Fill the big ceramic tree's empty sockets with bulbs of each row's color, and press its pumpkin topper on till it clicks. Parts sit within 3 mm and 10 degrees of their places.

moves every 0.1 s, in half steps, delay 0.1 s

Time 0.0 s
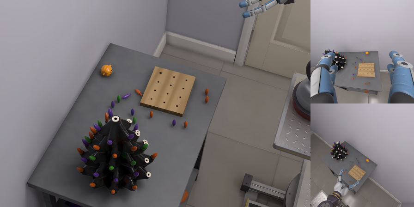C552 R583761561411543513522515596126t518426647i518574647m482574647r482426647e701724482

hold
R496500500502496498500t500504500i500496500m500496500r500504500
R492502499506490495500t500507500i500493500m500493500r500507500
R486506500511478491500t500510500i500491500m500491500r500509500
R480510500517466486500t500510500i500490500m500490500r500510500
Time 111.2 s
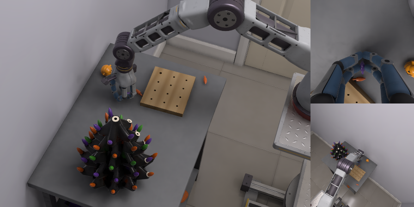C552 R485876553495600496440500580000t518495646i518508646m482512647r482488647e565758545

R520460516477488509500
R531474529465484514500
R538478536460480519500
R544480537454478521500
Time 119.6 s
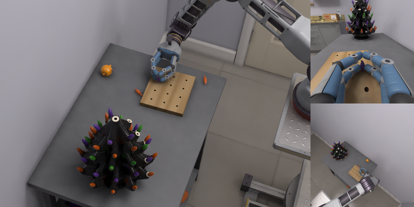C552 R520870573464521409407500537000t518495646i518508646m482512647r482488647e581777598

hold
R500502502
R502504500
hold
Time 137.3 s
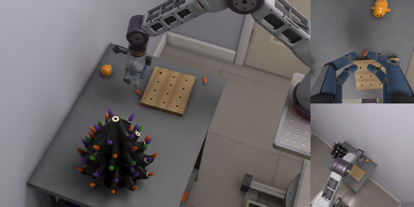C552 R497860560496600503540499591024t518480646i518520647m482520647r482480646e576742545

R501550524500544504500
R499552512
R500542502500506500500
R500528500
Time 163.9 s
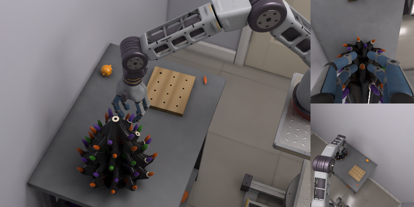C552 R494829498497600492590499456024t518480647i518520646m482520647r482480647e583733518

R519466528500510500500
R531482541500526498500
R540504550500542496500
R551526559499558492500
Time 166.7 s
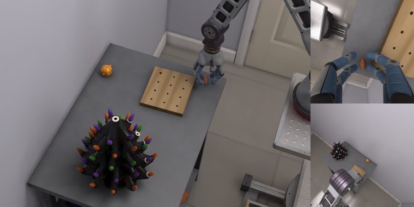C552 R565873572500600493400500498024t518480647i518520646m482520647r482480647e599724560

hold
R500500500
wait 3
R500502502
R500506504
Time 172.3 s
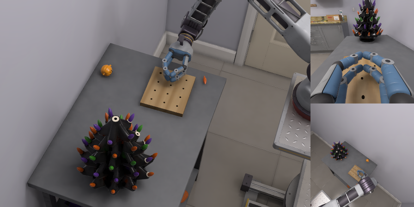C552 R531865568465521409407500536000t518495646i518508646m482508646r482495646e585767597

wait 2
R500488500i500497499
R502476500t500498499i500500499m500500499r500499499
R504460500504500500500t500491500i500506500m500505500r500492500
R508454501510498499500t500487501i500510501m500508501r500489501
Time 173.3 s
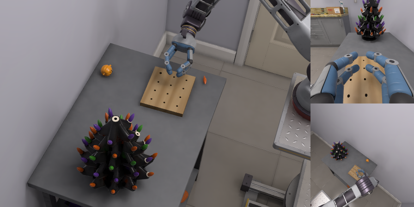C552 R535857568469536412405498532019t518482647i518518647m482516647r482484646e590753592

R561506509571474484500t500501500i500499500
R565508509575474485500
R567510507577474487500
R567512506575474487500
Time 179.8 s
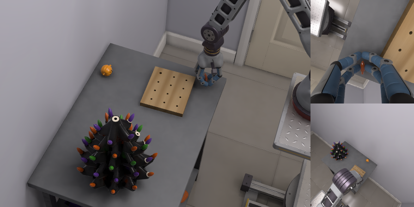C552 R566872573501600493401500490000t518493646i518506646m482513647r482489647e601723560

R460460499464514498500
R441466497444518502500
R431468494430522506500
R429470494425524511500
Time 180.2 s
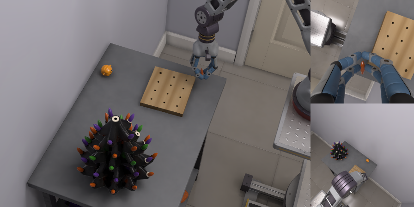C552 R557864572499594465400498500000t518493646i518506646m482513647r482489647e600727569

R431476492423524515500
R433484493423524517500
R433490493424524519500
R437490493426524518500
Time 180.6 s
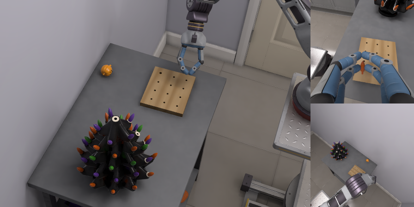C552 R545858569485569429401494516000t518493646i518506646m482513647r482489647e596737581

R445496492433522516500
R457506495447518512500
R471522495463512508500
R486538498480508504500
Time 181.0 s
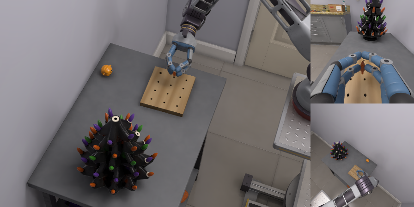C552 R533856568468530410405495532000t518493646i518506646m482513647r482489647e589756593

R494544499492504503500
R500534498
R500522498
hold
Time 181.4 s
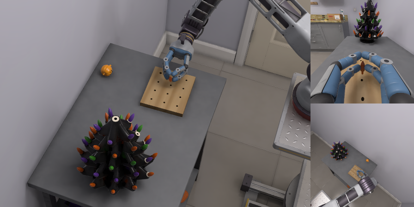C552 R531863567465521409406496535000t518493646i518506646m482513647r482489647e585766596

hold
hold
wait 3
R502504502
R502508504
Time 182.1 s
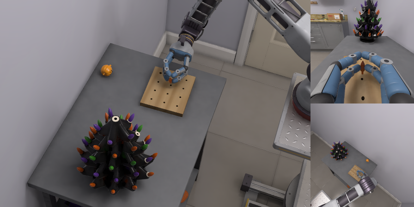C552 R531864567465521409407496535000t518493646i518506646m482513647r482489647e585767596

R502510504
R502510504
R502510502
R500508502
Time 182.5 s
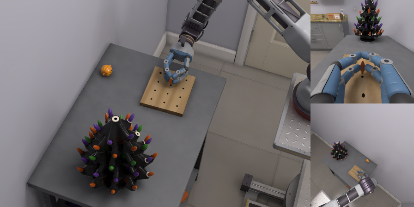C552 R532867568465521409407496535000t518493646i518506646m482513647r482489647e585768597

R500506500
R500506500
R500506500
R500504500
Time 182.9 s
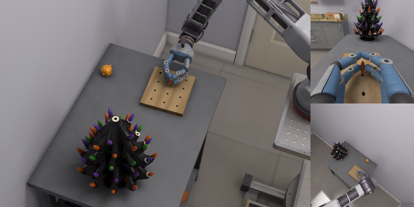C552 R532868568465521409407496535000t518493646i518506646m482513647r482489647e584769598

R500504500
hold
R500504500
hold
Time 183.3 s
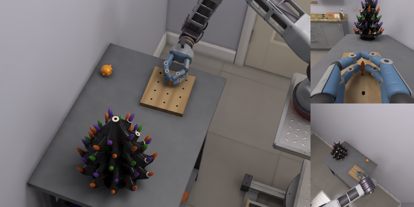C552 R532868568465521409407496535000t518493646i518506646m482513647r482489647e584770598

R500504500
hold
R500504500
hold
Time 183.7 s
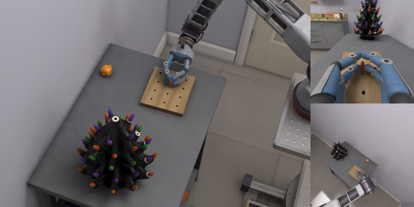C552 R532869568465521409407496535000t518493646i518506646m482513647r482489647e584770598

hold
R500502502
hold
hold
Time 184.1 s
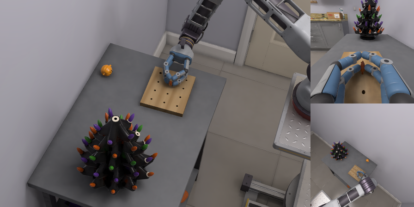C552 R532869568465521409407496535000t518493646i518506646m482513647r482489647e584771598

hold
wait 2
R502500502
R502502504
R502502504
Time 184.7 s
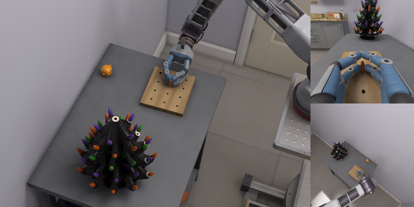C552 R532869568465521409407496535000t518493646i518506646m482513647r482489647e584771598

R500502504
hold
R500502504
hold
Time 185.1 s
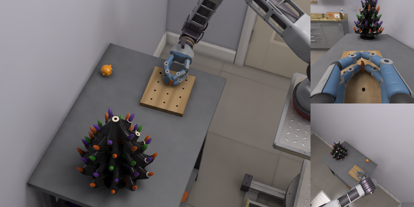C552 R532870569465521409407496535000t518493646i518506646m482513647r482489647e584771599

R502502502
R500504500
R500504500
R500504500
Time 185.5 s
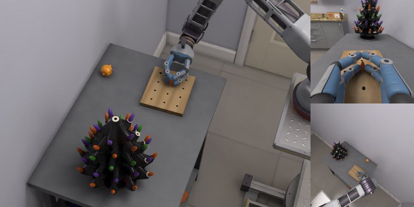C552 R532870569465521409407496535000t518493646i518506646m482513647r482489647e584772599

R500504500
R500504500
hold
hold
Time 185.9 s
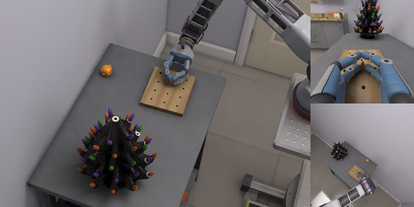C552 R532871569465521409407496535000t518493646i518506646m482513647r482489647e584773599

hold
Rt500501499i500498499m500495498r500504498
Rt500497500i500503500m500499499r500500499
Rt500491501i500510501m500505500r500495500
Rt500489501i500513501m500507500r500492500
Rm500507500
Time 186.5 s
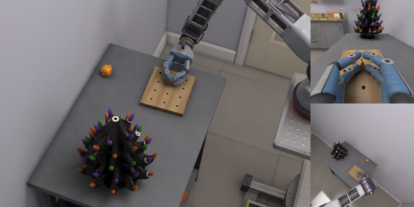C552 R532871569465521409407496535004t518489646i518509646m482514646r482487646e584773599

Rt500496500i500506500m500504500
hold
Rt500499500
R500496500
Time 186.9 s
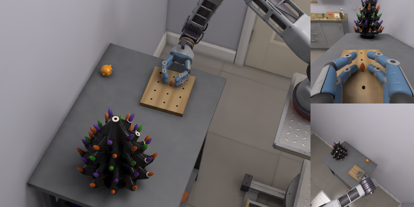C552 R532871569465521409407496535023t518481647i518519647m482520646r482480647e584773599

R500486500
R500474500
R500460500502500498500
R498458498507504493500
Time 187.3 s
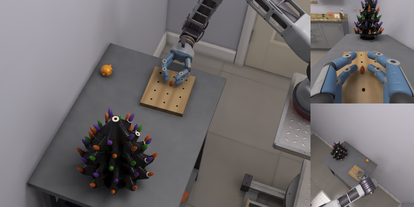C552 R532868569464521409407496535024t518480647i518520647m482520647r482480647e585770599

R496470498518510482500
R494486497531518470500
R491492495544524463500
R491492493552528458500
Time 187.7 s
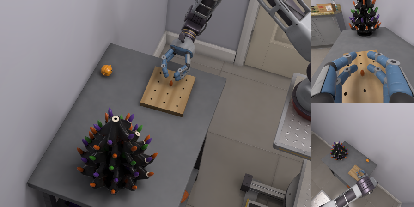C552 R531863569461539417410503543024t518480647i518520647m482520647r482480647e588757594

R491492491553532456500
R491494489552534458500
R492498487550534464500
R495500489545530471500
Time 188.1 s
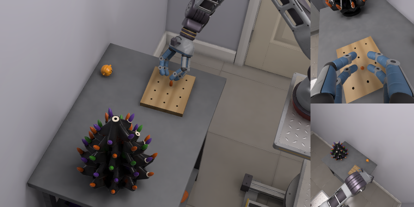C552 R529863568463575446424509564024t518480647i518520647m482520647r482480647e593737577

R499500490536524480500
R499500492527518487500
R499500494515512494500
R500500496508506497500
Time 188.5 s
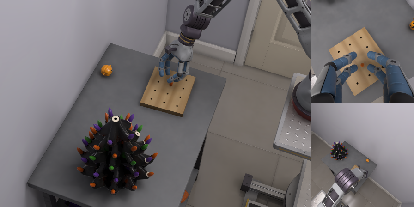C552 R529863567467590471436502577024t518480647i518520647m482520647r482480647e595728563

R500502500504502498500
hold
hold
hold
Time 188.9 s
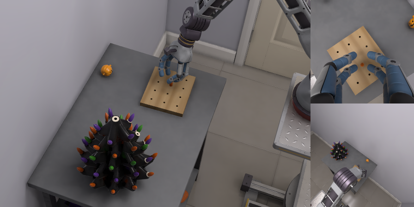C552 R529864567467591473438500578024t518480647i518520647m482520647r482480647e595727561

R500506498
R500514498
R500526498
R500532500
R500532500
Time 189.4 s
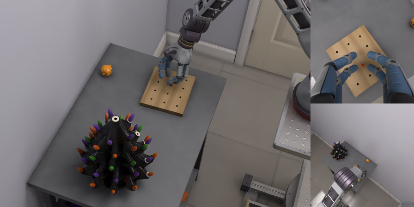C552 R529866566467591473438500578024t518480647i518520647m482520647r482480647e594729562

R500526500
R500518500
R500512500
hold
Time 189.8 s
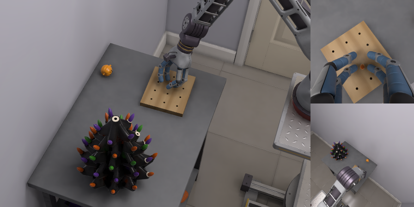C552 R529872566467591473438500578024t518480647i518520647m482520647r482480647e591732563

hold
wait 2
R498500498
hold
hold
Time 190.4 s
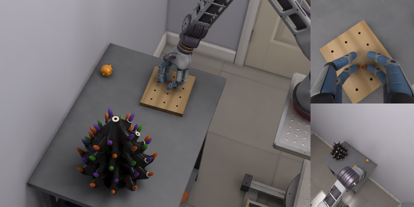C552 R529872566467591473438500578024t518480647i518520647m482520647r482480647e590732563

hold
Rt500502500i500498500m500498500r500502500
Rt500505500i500495500m500495500r500505500
Rt500505500
Rt500505500i500495500m500495500r500505500
Rt500505500i500495500m500495500r500505500
